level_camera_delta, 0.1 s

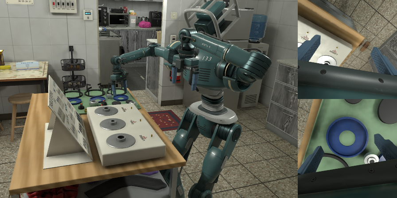R -169 577 1666, 13 99 -7, -51 1 -86, 110. L 166 336 1103, 0 100 0, 62 0 -79, 110. Base. Camera 632, 1 35 94, 100 -4 0

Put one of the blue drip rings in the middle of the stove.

R502513499501501501500
